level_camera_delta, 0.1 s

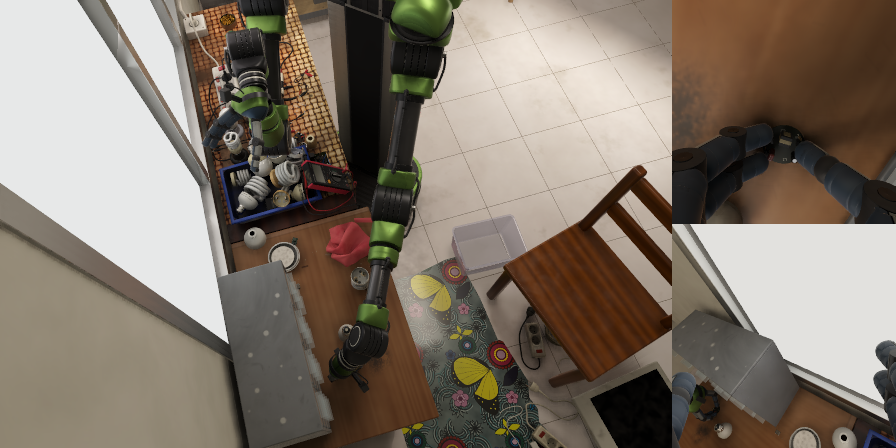R -284 943 588, -42 51 -75, -79 21 58, 126, tips 0 -75 146, 12 74 147, -12 74 147. L -49 1424 181, 0 100 0, -83 0 -55, 17, tips 0 17 146, 12 -17 147, -12 -18 147. Camera 1443, -5 92 40, 100 6 0

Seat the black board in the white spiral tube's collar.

Rm500500500 L500500500500500500486t500495497i500504498m500503499
